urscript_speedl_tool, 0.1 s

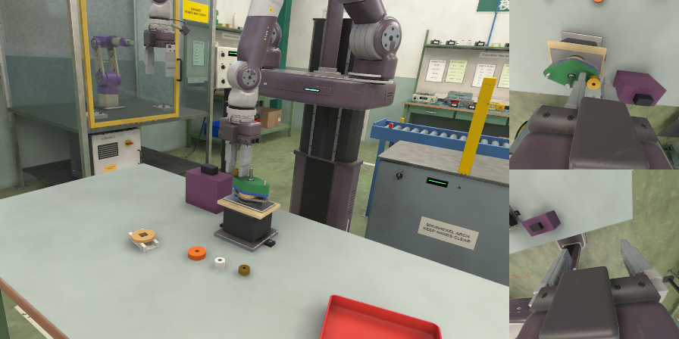R -296 68 1122, -1 100 1, -77 -1 63, 94. L -24 268 804, -1 100 -1, -80 0 60, 31. Base. Camera 438, 2 31 95, 100 -7 0

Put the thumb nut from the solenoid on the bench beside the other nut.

speedl(in_tool([0.000, 0.000, 0.000, 0.00, 0.00, 0.00]), a=5) # right
rq_move(0) # right
speedl(in_tool([0.000, 0.000, 0.000, -0.01, 0.00, 1.32]), a=5) # left
rq_move(171) # left
set_base([0.000, 0.000, 0.00])
